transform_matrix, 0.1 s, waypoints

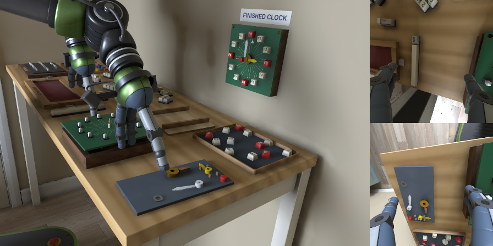R 387 -359 879, 14 -11 -98, -26 95 -14, 126, tips 0 -75 145, 12 74 147, -12 74 146. L 295 -43 890, 0 33 -95, 27 -91 -31, 126, tips 0 75 145, 12 -74 147, -12 -74 147. Base. Camera 285 -836 1129, 33 87 -37, 94 -33 6
right matrix: -0.955 -0.262 0.138 0.387 -0.277 0.955 -0.107 -0.359 -0.103 -0.141 -0.985 0.879; gripper: 0.126; thumb: 0.000 -0.075 0.145; index: 0.012 0.074 0.147; middle: -0.012 0.074 0.146
left matrix: 0.964 0.267 0.003 0.295 0.251 -0.911 0.327 -0.043 0.090 -0.314 -0.945 0.890; gripper: 0.126; thumb: 0.000 0.075 0.145; index: 0.012 -0.074 0.147; middle: -0.012 -0.074 0.147
base: 0.000 0.000 0.000

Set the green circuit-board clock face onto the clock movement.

right matrix: -0.956 -0.259 0.135 0.386 -0.273 0.957 -0.098 -0.357 -0.104 -0.131 -0.986 0.865; thumb: 0.000 -0.076 0.145; index: 0.012 0.090 0.139; middle: -0.012 0.087 0.140
left matrix: 0.963 0.267 0.013 0.298 0.251 -0.919 0.302 -0.048 0.093 -0.288 -0.953 0.881; thumb: 0.000 0.092 0.136
